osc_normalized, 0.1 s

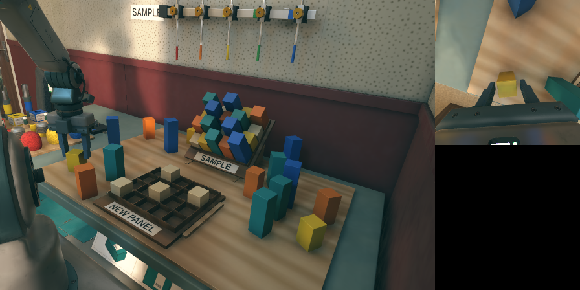R 385 398 63, 1 0 -100, 48 -88 1, 54. Base. Camera 10 -317 408, 79 49 -38, 55 -83 7

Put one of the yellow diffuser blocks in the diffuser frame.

[0.003, 0.001, -0.003, 0.000, 0.000, 0.000, 0.60, 0.000, 0.000, 0.000]
